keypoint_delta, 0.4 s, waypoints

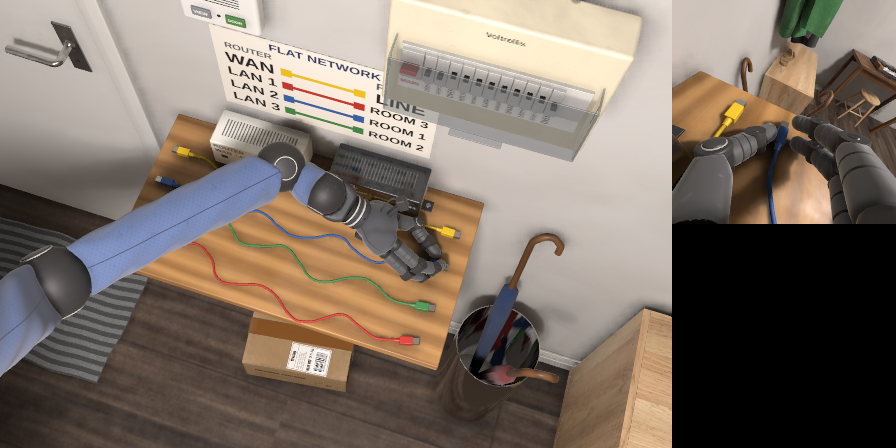R 181 1404 547, 79 56 -26, -10 -31 -95, 18, tips 0 -21 177, 15 19 178, -15 19 178. Base. Camera 1432, 0 91 40, 100 0 0

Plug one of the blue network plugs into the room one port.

R499503501500499496501502504t500502500i500498500m500498500 B500501500
